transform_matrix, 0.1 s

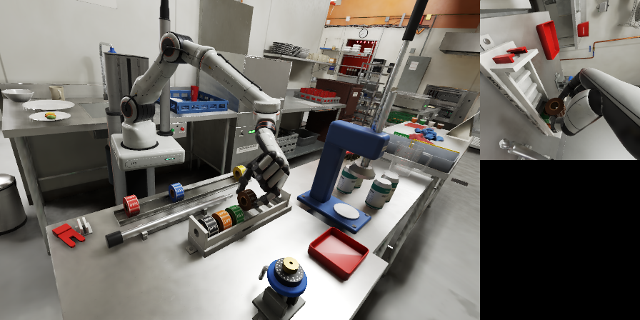R 765 152 99, 11 -68 -72, 99 15 1, 30, tips 22 32 176, 21 102 178, 9 64 89, -15 61 80, -31 60 72. Camera 1182 -204 448, -74 54 -41, 54 83 13
matrix: -0.101 0.989 0.107 0.765 0.717 0.147 -0.681 0.152 -0.690 0.008 -0.724 0.099; gripper: 0.030; thumb: 0.022 0.032 0.176; index: 0.021 0.102 0.178; middle: 0.009 0.064 0.089; ring: -0.015 0.061 0.080; little: -0.031 0.060 0.072

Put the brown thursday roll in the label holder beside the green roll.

matrix: -0.102 0.989 0.107 0.766 0.716 0.148 -0.682 0.151 -0.690 0.007 -0.723 0.085; gripper: 0.015; thumb: 0.022 0.045 0.173; index: 0.024 0.087 0.175; ring: -0.015 0.061 0.079; little: -0.030 0.059 0.073
